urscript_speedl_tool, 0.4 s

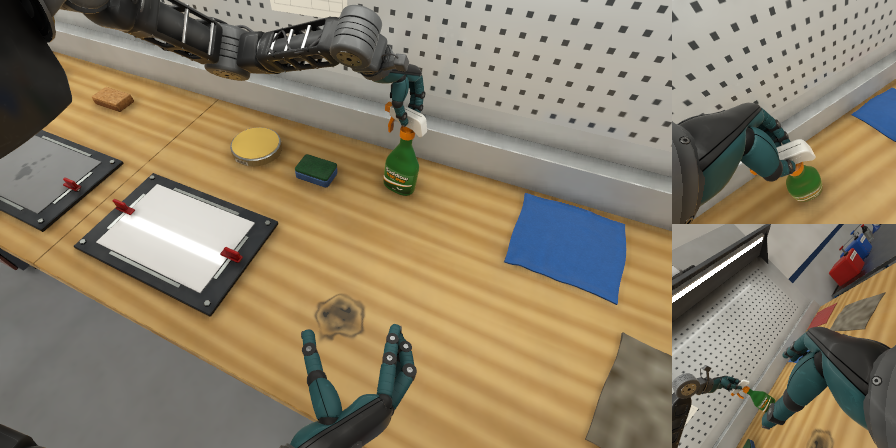R 6 443 168, -1 12 99, 100 0 1, 91, tips 15 -7 124, 21 97 127, 4 101 126, -13 101 122. L 135 488 659, 19 97 -15, -61 -1 -79, 18, tips 15 -29 124, 23 -63 125, 6 -63 125, -10 -43 55. Camera 701, -3 79 61, 100 3 0

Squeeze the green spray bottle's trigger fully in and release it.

speedl(in_tool([0.000, 0.000, 0.000, 0.00, 0.00, 0.00]), a=5) # right
rq_move(12) # right
set_thumb([0.000, 0.000, 0.000]) # right
set_index([0.000, 0.000, 0.000]) # right
set_middle([0.000, 0.000, 0.000]) # right
set_ring([0.000, 0.000, 0.000]) # right
speedl(in_tool([0.000, -0.001, 0.004, 0.00, 0.00, 0.00]), a=5) # left
rq_move(187) # left
set_thumb([-0.010, 0.080, 0.028]) # left
set_index([0.005, -0.051, 0.016]) # left
set_middle([0.002, -0.041, 0.015]) # left
set_ring([0.000, 0.000, 0.000]) # left
